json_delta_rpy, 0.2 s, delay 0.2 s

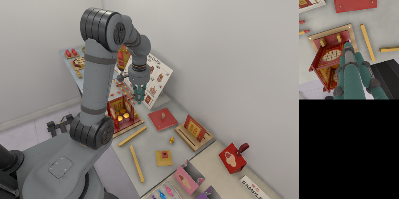R 487 230 940, 1 0 -100, 43 -91 0, 22. Base. Camera 165 -252 1505, 45 56 -70, 80 -59 5

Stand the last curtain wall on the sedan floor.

{"arm": {"position": {"x": 25.3, "y": -34.0, "z": 0.5}, "rotation": {"roll": -0.4, "pitch": 0.1, "yaw": 8.6}}}
